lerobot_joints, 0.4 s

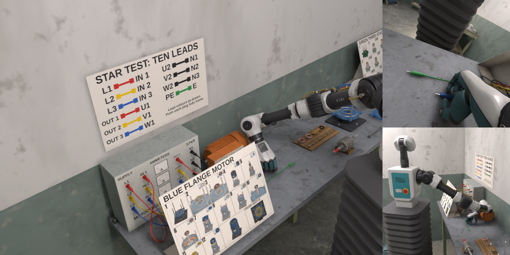R joints -5 57 51 -91 97 50, 212 -502 3, -17 -1 -98, -8 100 0, 10, tips 17 29 106, 17 65 108, 6 43 74, -10 40 66, -22 39 60. Torso joints 448. Base. Camera 763 639 1004, -15 -84 -52, -97 24 -9
{"j1.pos": -5.4, "j2.pos": 57.2, "j3.pos": 51.0, "j4.pos": -91.3, "j5.pos": 97.1, "j6.pos": 50.0, "grip.pos": 11, "thumb_x.pos": 17.2, "thumb_y.pos": 29.1, "thumb_z.pos": 106.3, "index_x.pos": 17.5, "index_y.pos": 65.0, "index_z.pos": 107.7, "middle_x.pos": 6.2, "middle_y.pos": 43.4, "middle_z.pos": 74.4, "ring_x.pos": -9.8, "ring_y.pos": 40.1, "ring_z.pos": 66.3, "little_x.pos": -21.5, "little_y.pos": 39.1, "little_z.pos": 60.0, "t1.pos": 448.2, "forward.pos": 0.0, "left.pos": 0.0, "turn_left.pos": 0.0}

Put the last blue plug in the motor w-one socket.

{"j1.pos": -3.9, "j2.pos": 55.8, "j3.pos": 48.9, "j4.pos": -93.5, "j5.pos": 97.1, "j6.pos": 48.7, "grip.pos": 11, "thumb_x.pos": 17.2, "thumb_y.pos": 29.0, "thumb_z.pos": 106.3, "index_x.pos": 16.9, "index_y.pos": 65.4, "index_z.pos": 108.0, "middle_x.pos": 6.2, "middle_y.pos": 43.5, "middle_z.pos": 73.8, "ring_x.pos": -9.8, "ring_y.pos": 39.8, "ring_z.pos": 66.4, "little_x.pos": -21.4, "little_y.pos": 39.1, "little_z.pos": 60.1, "t1.pos": 448.2, "forward.pos": 0.0, "left.pos": 0.1, "turn_left.pos": 0.0}
